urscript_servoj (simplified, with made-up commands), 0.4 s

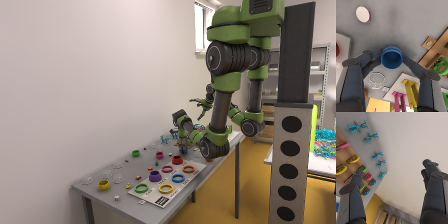R joints 17 -5 138 0 -109 0, 515 -356 223, 86 -27 -43, 42 -13 90, 126, tips 0 -75 146, 12 74 147, -12 74 147. L joints -34 9 98 23 -74 144, 466 -85 29, 0 0 -100, 34 -94 0, 46, tips 0 32 146, 12 -31 147, -12 -31 147. Torso joints 593. Base. Camera -166 953 532, 57 -80 -21, -82 -57 -6
right: servoj([0.2983, -0.0803, 2.4047, -0.0036, -1.8988, -0.0017])
right: rq_move(0)
right: set_thumb([0.000, -0.075, 0.146])
right: set_index([0.012, 0.074, 0.147])
right: set_middle([-0.012, 0.074, 0.147])
left: servoj([-0.5860, 0.1498, 1.7147, 0.4072, -1.2928, 2.5094])
left: rq_move(162)
left: set_thumb([0.000, 0.032, 0.146])
left: set_index([0.012, -0.031, 0.147])
left: set_middle([-0.012, -0.031, 0.147])
set_torso([0.593])
set_base([0.000, 0.000, 0.0000])

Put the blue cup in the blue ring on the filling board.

left: servoj([-0.5857, 0.1511, 1.7126, 0.4077, -1.2910, 2.5088])
left: rq_move(198)
left: set_thumb([0.000, 0.024, 0.144])
left: set_index([0.012, -0.026, 0.146])
left: set_middle([-0.012, -0.026, 0.146])
set_base([0.000, 0.000, 0.0001])
